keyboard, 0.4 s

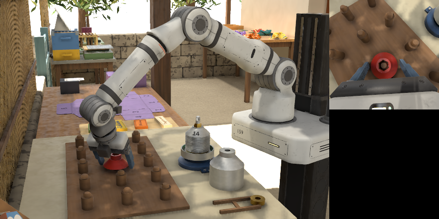R -151 489 1147, 15 87 47, 95 0 -30, 89. Camera 511, 0 27 96, 100 1 0

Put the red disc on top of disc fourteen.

> x23
